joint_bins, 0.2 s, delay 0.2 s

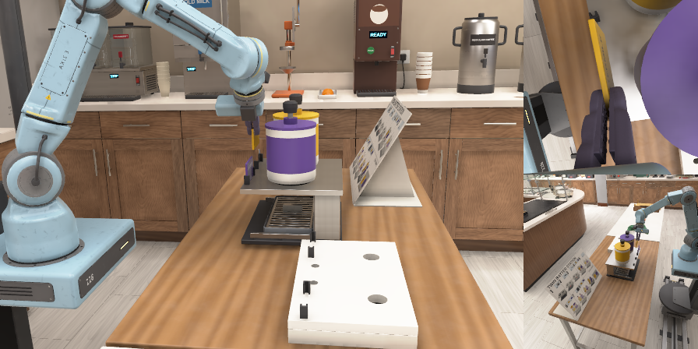R joints -36 20 -29 105 27 71 55, 504 202 267, 1 50 -87, 100 -1 0, 4. Torso joints 476. Base. Camera 693 -954 477, -14 95 -26, 99 14 -3

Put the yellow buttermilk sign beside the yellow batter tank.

115 136 132 121 135 117 145 0 128 128 128 128
